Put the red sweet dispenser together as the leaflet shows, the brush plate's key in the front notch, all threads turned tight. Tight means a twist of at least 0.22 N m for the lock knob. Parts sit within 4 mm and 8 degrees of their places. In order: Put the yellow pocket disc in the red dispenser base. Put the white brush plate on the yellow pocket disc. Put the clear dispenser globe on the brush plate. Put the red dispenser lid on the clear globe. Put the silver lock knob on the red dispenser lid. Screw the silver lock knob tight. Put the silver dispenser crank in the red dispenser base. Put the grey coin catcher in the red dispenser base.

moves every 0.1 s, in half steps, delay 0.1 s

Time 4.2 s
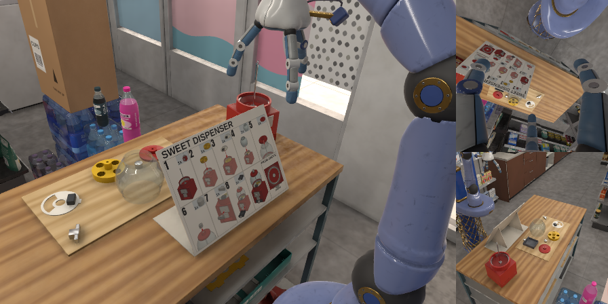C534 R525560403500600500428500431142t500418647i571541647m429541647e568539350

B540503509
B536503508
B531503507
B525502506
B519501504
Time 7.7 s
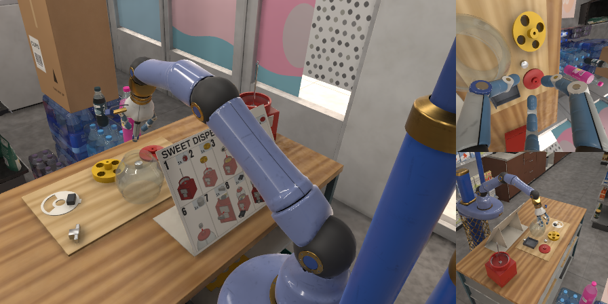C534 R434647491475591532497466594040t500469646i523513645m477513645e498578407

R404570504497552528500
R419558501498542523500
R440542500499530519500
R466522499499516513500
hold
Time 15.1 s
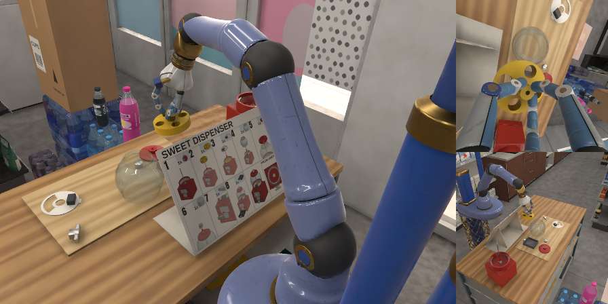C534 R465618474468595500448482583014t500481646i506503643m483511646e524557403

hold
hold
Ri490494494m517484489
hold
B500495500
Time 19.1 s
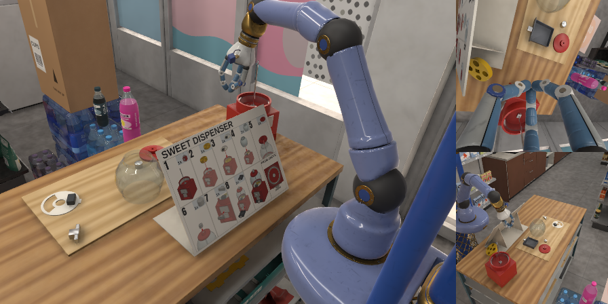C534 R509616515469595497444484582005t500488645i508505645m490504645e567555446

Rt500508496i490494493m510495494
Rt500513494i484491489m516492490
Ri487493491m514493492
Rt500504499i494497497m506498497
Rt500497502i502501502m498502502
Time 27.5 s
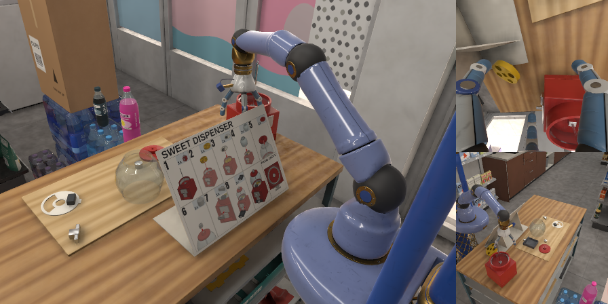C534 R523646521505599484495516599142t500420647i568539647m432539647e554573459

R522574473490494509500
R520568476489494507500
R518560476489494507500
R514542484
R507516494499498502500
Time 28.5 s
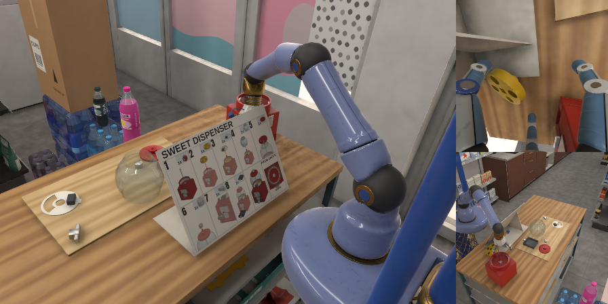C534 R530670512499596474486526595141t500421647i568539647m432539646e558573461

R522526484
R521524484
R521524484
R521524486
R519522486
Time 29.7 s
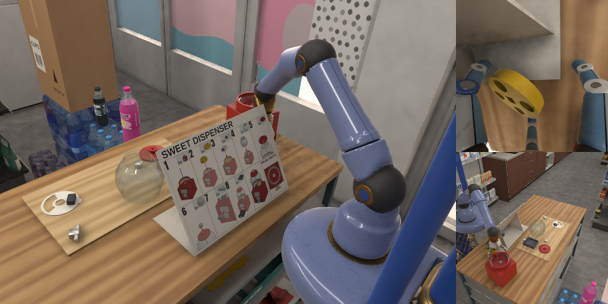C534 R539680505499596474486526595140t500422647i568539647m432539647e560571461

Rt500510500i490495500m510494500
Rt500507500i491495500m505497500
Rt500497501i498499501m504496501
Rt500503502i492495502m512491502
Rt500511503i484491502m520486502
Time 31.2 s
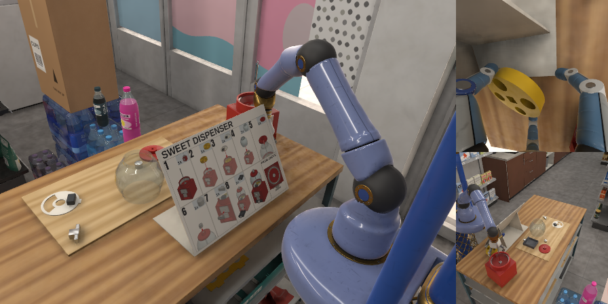C534 R539677508498596474485526596109t500431646i546526647m444535646e561571461

R548484553508494523500t500504501i504502500m504494501
R549488549512496528500t500508501i498499500m507490501
R542488534515498531500t500513501i492496500m512487501
R536488517517502533500t500518501i485492499m519483500
R531488506518506535500t500520501i485491499m522481499
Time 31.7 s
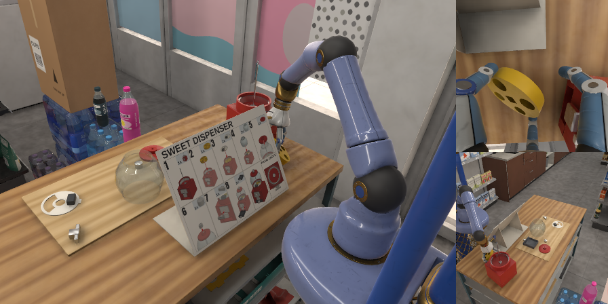C534 R549673521477596482477513596110t500432646i548528647m444535646e575569465

R530488502518508535500t500516501i492495499m519481500
R527490501520508534500t501511501i502501500m512482500e563478487
R527490499520506534500t501508501i508505501m507484501
R527490499518506535500t501507501i511506501m505487501
R527492501518506535500t501506501i510506500m504490501
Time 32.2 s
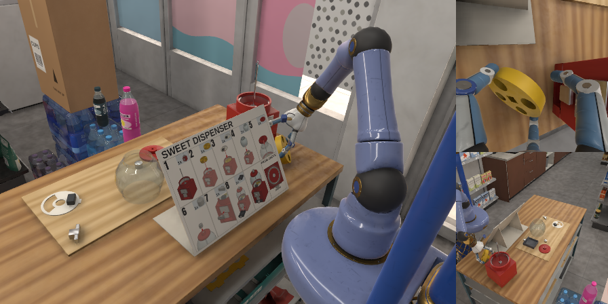C534 R556670522447585501482488598102t500432646i539522647m446536646e594563462

R525492499518506535500t500505501i507504500m505492501
R522492498518506535500i505503500m505493501
R522494498515506533500t500504501i504502500m505494501
R521496501514506527500t500507501i499500500m507491501
R511496501509504516500t500512501i494497500m511488501
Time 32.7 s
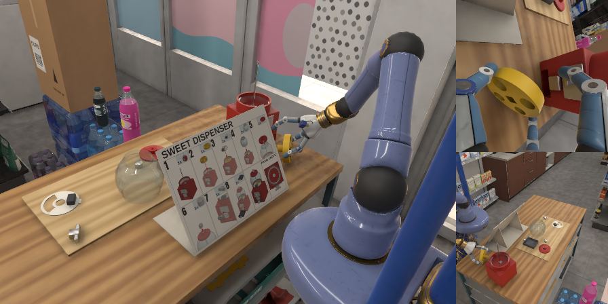C534 R562667523424562518495468595112t500431646i550529647m444535646e613565462

R502498499t500516501i488493499m517485500
Rt500518501i486492499m520483500
Rt500516501i491495499m518482500
Rt501510501i502501501m510484501
R500504500t501507501i509505501m506486501
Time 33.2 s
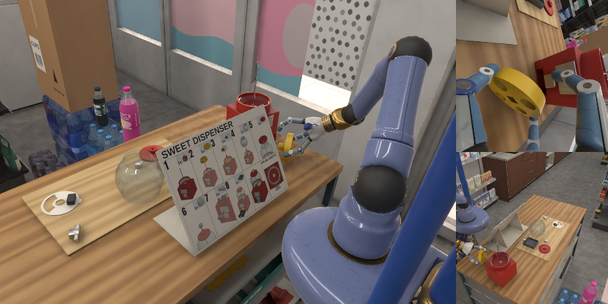C534 R564667523420556521500464593100t500433646i537521646m446536646e617567462

R500508500t501506501i511506501m505489501
R500510500t501505501i509505500m505491501
R499510498t500505501i506504500m505493501
R499510498t500504501i505503500m504493501
R500498500t500506501i501501500m505491501
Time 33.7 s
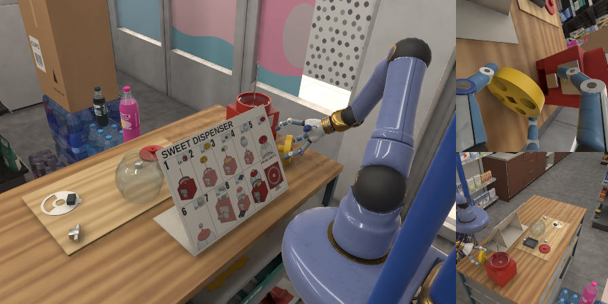C534 R564669523420556521500464593111t500431646i548528648m444535646e618568463

Ri499499500
hold
hold
hold
hold
R501498498t501512501i494497499m511487500
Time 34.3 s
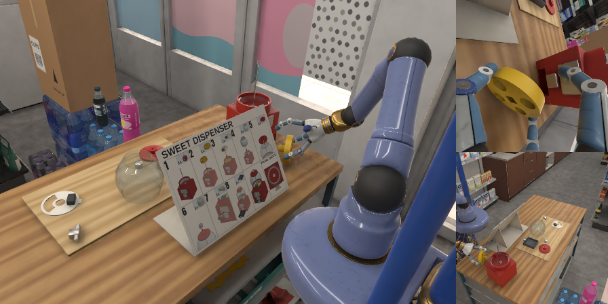C534 R564669523420556521500464593112t500431646i549528648m444534646e618568463

R507498496t501518501i487492499m518483500
R510500497t501520501i485492499m521481500
R510500499t501516501i493496500m517482500
R512500497t501511501i503502500m511483500
R512500497t501508501i509505501m507486501
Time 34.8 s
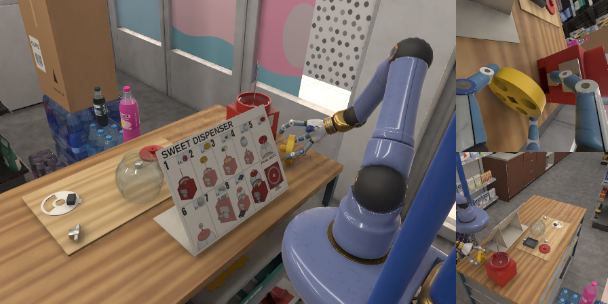C534 R566669523420556521500464593100t500433646i536521647m446536646e618568462

R510500497t501506501i510506500m505488501
R510500497t501505501i509505500m505491501
R510500497i507504500m505492501
R510500497t500504501i505503500m505493501
R510502497t500505501
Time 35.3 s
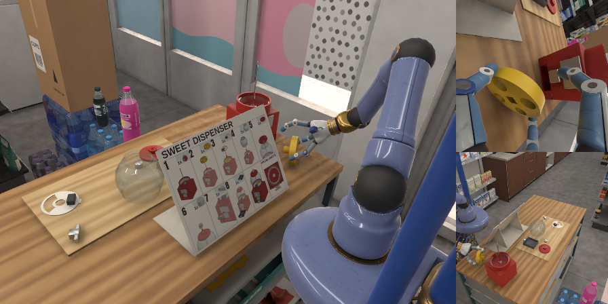C534 R569669522420556521500464593112t500431646i549528647m443535646e620568462

R512502497t500509501i497498500m509490501
R512502497t500513501i492495500m514487501
R510504497t500518501i485492499m520483500
R508504498i488493499
R510504497t500514501i495497500m514482500
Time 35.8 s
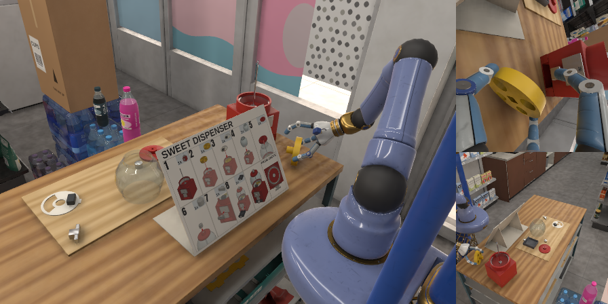C534 R571670521420556521500464593103t500433646i540523647m447536646e621568461

R510504497t501510501i505502500m507483500
R510506497t501507501i509505501m504485501
R500500500t501505501i511506500m502488501
Rt500505501i508505500m501489501
R496502501
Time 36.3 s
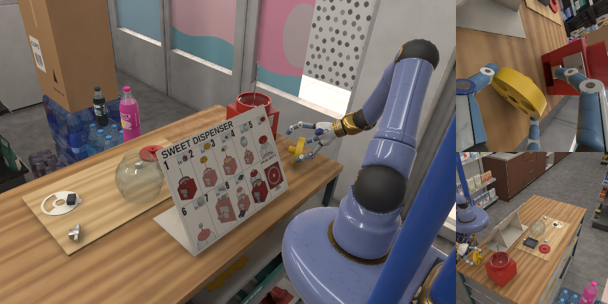C534 R573670521420556521499464593108t500432646i546526647m447537646e622568461

hold
hold
hold
R502498499501500504500i499500500m503489501
R502496499502500508500t501512501i494496500m507483500
R500496500502500514500t501518502i486492500m515479500
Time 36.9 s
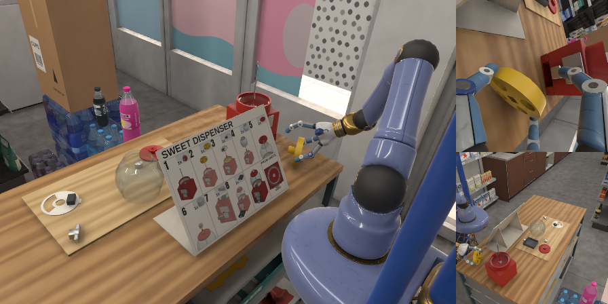C534 R573669521419555522500463593110t500431646i549528647m446536646e622568461

R494498500504500522500t501521501i483490499m521477499
R492502500507500527500t501521501i488493499m521478499
R492502502508500529500t501516501i497498500m517479500
R492502502508500529500t501512501i507504500m511481500
R494504502507502527500t501509501i511506501m507484501
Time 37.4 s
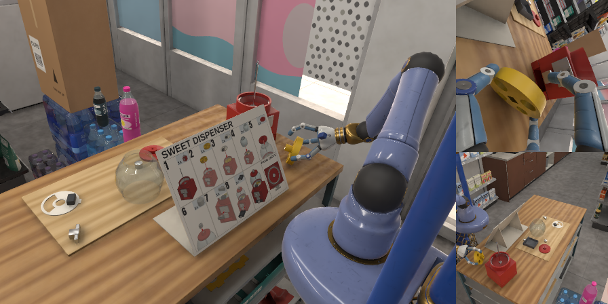C534 R571669521409534524509459591098t500433646i533519647m446536646e630577464

R498506501506502521500t501507501i512507501m505487501
R498506499504500515500t501506501i510506500m504489501
R498504501503500510500t500505501i508505500m503490501
R498504501i504503500
Rt501510501i498499500m506486501
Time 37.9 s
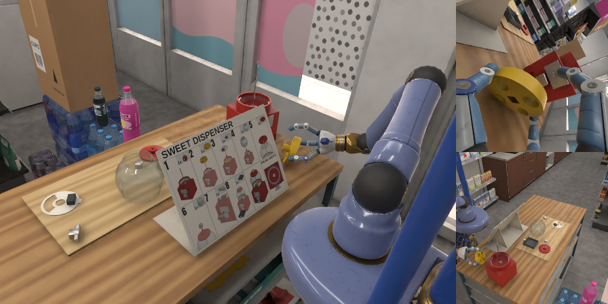C534 R571669521405519526516457589110t500431646i548528647m446536646e637586466

Rt501515501i490494499m512482500
Rt501518501i485491499m517478500
R502504499t501516501i490494499m514479500
R508504498t501514501i497498500m512479500
R510504497t501511502i505503501m507482501
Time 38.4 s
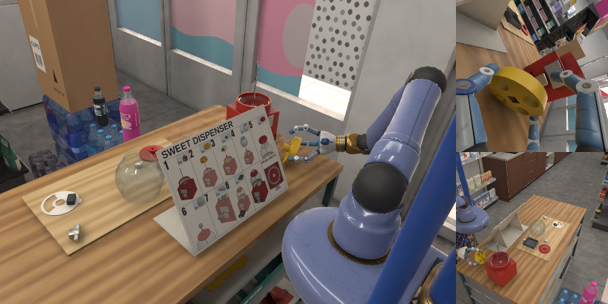C534 R571669521405519526516457589099t500432646i536521646m447536646e637586466

R510504497t501508501i509505501m505486501
R509504495t501507501i510506500m504488501
R509504495t501505501i508505500m503490501
R510506497i506503500
R510506497t501508501i499500500m506486501
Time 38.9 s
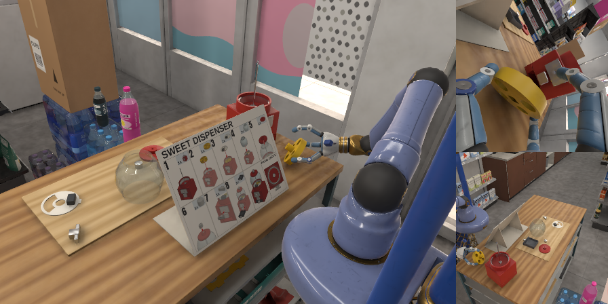C534 R574669520405518526516457589109t500431646i547527647m446536646e638587466

R510506497t501512501i495497500m508484501
R510506497t501511501m508483501
R509506495t501510501
R507506496499500498500t501510501
R508506498t501510501
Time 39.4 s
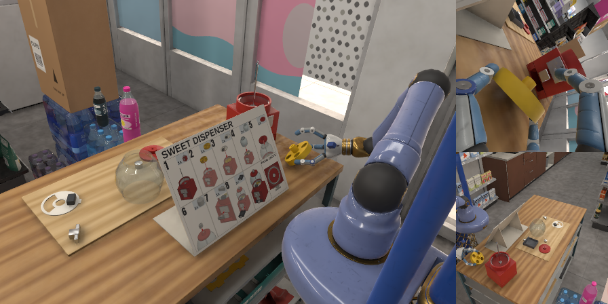C534 R577671519405519526516457589106t500432646i543525647m446536646e639588465

R508506498499500496500
R508506498496500495500
R506506498496498493500
R506506500497498488500
R506508498497500488500
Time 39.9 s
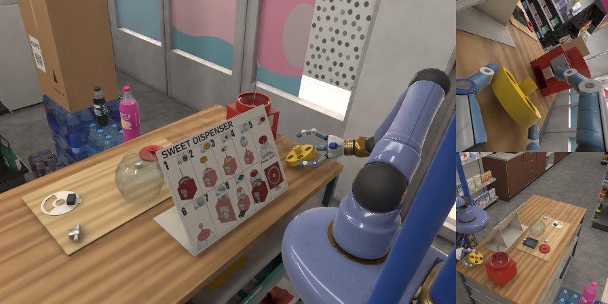C534 R579673519406524525513458590106t500432646i543525647m445535646e639587465

R506508498497500488500
R504508499497500488500
R504508499497500488500
R504508499497500488500
R502510499497500488500
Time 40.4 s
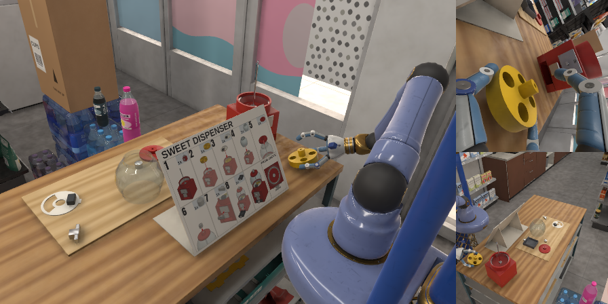C534 R580676519409534524509459591106t500432646i543525647m444534646e636583465

R502510499497500488500
R502508499497500490500
R502508499497500490500
R502510499497498488500
R500510500497498488500
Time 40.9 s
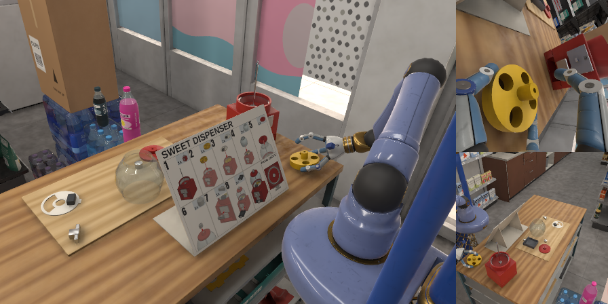C534 R581678518413544523505461592106t500432646i543525647m444534646e633581465

R498510501497500490500
R500508500497500490500
R500500500500500500500
hold
hold
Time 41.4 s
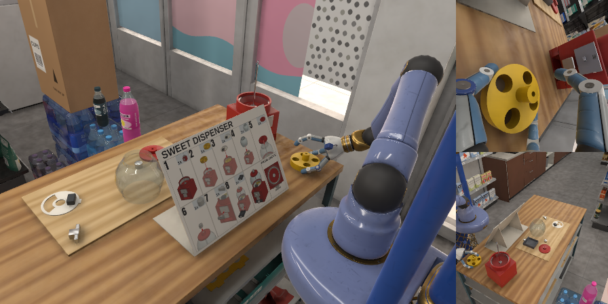C534 R581680518415548522503461592106t500431646i543525647m446535646e631579465

hold
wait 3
R498500501498500501500
R498502501
R500504500
R500504500
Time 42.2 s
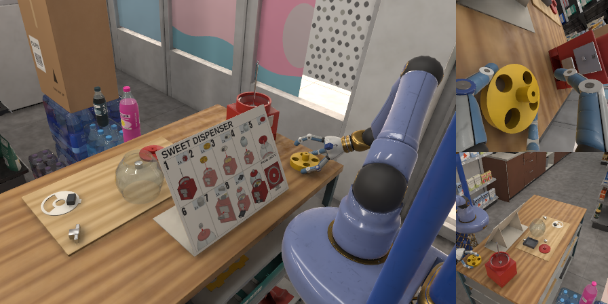C534 R581680518415548522503462592106t500431646i543525647m446535646e631579465

hold
hold
R500500500
hold
R500500500500500500500
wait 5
Rt501510502m509487501
R500502500498500501500t501505501m504494501
R498502501496502501500t500500499m499500500
R498502501t500499500i501501500
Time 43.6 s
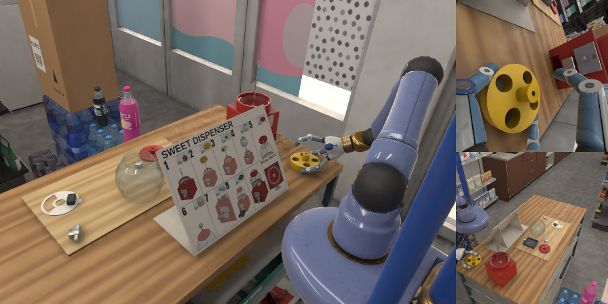C534 R581680518415548522503462592106t500431646i543525647m447536646e631580465

Rt500498500i502501500m497500500
Rt500498500i503502500m496500500
R500498500t500498500i504502500m494500500
R500482500499498498500t500494500i513507500m488503500
R500464500501498496500t500492500i520511499m482505499
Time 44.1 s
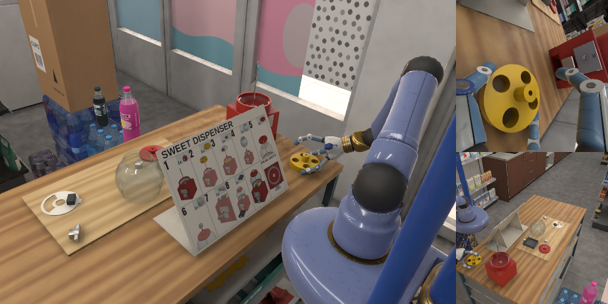C534 R581680518415548522503463593113t500427646i546527647m445537647e631580465

R498454501498500486500t500492500i519511499m486504499
R498452501494500477500t500499501m494501500
R499460502493498475500m502498501
R499468502495498481500
R501482502497500488500
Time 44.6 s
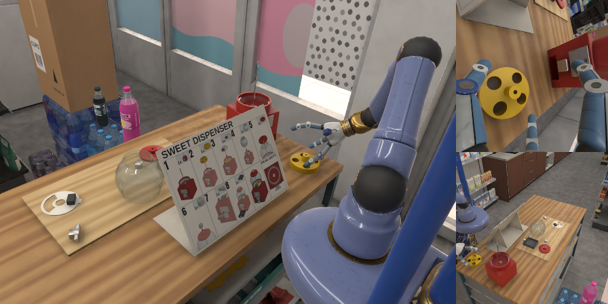C534 R580669518424562520496466594142t500421647i567539647m430540646e622566459

Rm501499500
R500500500
hold
R500498500500498500500t500503500i498499500m502499500
R502488499509488494500t500509500i493496500m507496500
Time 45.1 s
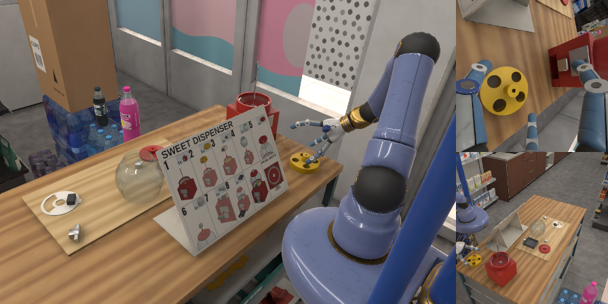C534 R581668518426565519495467594140t500422647i567539647m432539647e619563457

R502478499517476487500t500512500i490494500m510494500
R504468499524466481500t500510500i490494500m510494500
R506464498527458478500t500507500i491495500m509495500
R506464498529456478500t500505500i490494500m510494500
R506470498529456478500t500505500i490494500m510494500
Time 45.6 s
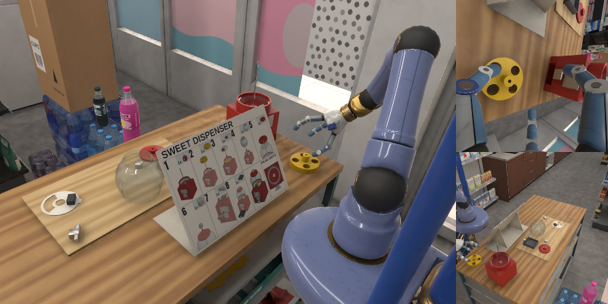C534 R582661518433573512463453580110t500436647i554531647m446531647e615559454

R505482496527454478500t500506500i490494500m510494500
R504494499526454481500t500507500i490494500m510494500
R506510498524452481500t500508500i490494500m510494500
R508520498524452481500t500508500i490494500m510494500
R506528498524452481500t500509500i489494500m511494500
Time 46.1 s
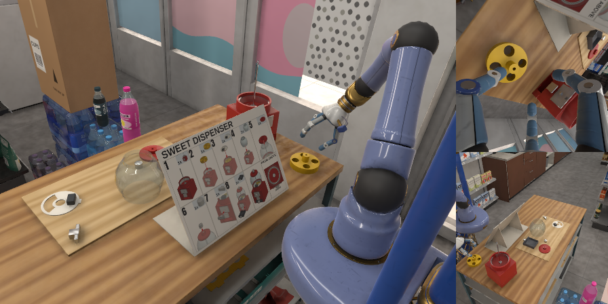C534 R584659517444583505425447540080t500446647i539522647m461523647e612556451

R503532497522454482500t500508500i489494500m511494500
R503528497517462485500t500511500i495497500m506497500
R504520499511474489500t500512500i495497500m505497500
R502510499506486492500t500512500m503498500
Rt500502499i497498499m503498499
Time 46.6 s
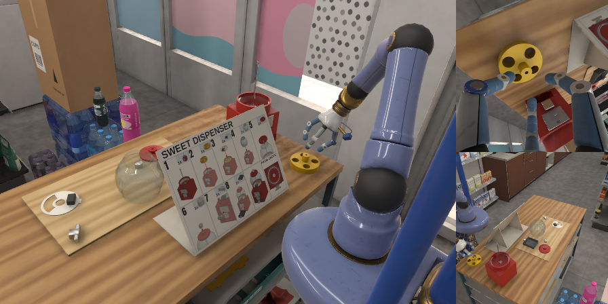C534 R586667516455589502411455503053t500462647i528516647m472516647e611558454

Rt500504499i492496498m508495498
Rt500505500i499500500m501500500
Rt500504499i497499499m503499499
R500504500t500501500i503502501m497502501
R503528497t500501500
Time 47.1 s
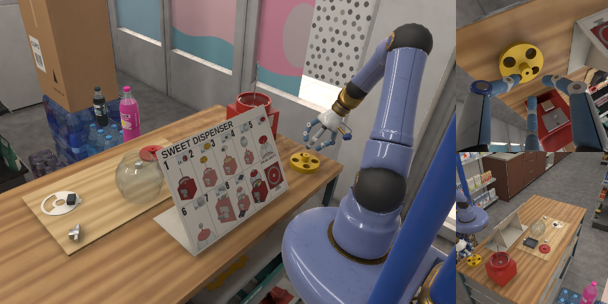C534 R586667516456590502410456502041t500469646i523514646m477514646e610558454

R505552495
R503556497
R502550499
R499530498
hold
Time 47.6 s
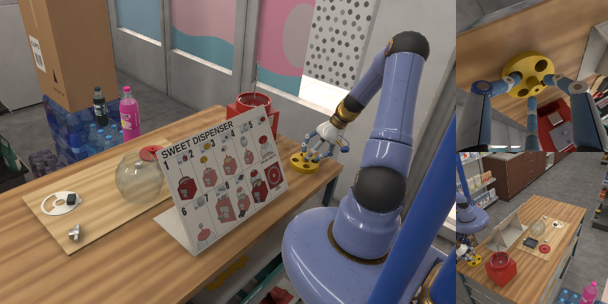C534 R586679516455589501411455502044t500470646i526515647m474515647e613563460

hold
hold
Rt500502500i497498500m503498500
Rt500508500i493495500m507495500
Rt500511500i489494500m511494500
Rt500511500i489494500m511494500
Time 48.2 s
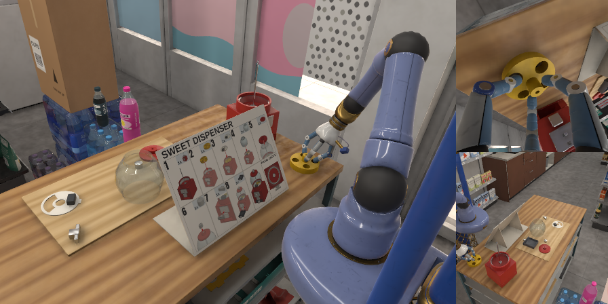C534 R586680516456590502410456502035t500474646i522513647m478513647e614564460

Rt500501500i498499499m503499499
Rt500500498i495497496m505497496
Rt500502497i490495494m510495494
Rt500505497i489495494m511495494
hold
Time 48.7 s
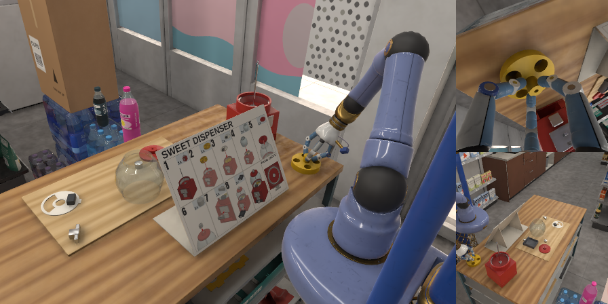C534 R586680516456590502410456502023t500481644i519508646m482508646e614564460

Ri490497496m510497496
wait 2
R501482502i490498496
R501466502m510498496
R500462500
R500468500
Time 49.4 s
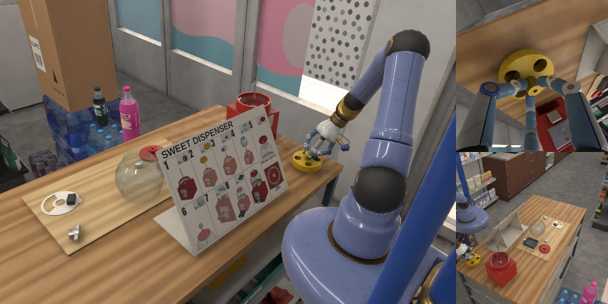C534 R586676516456590502410456503021t500483643i518507645m482507645e613562458

R500482500
R500494500
hold
hold
Rm510499496 B501497503
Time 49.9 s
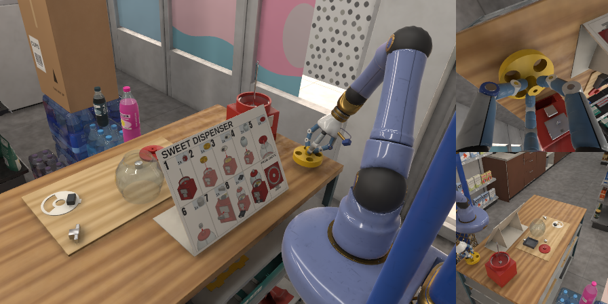C534 R586672516456590502410456502021t500483643i518507645m482507645e612560456

B502492509
B503488513
B502491510
hold
hold
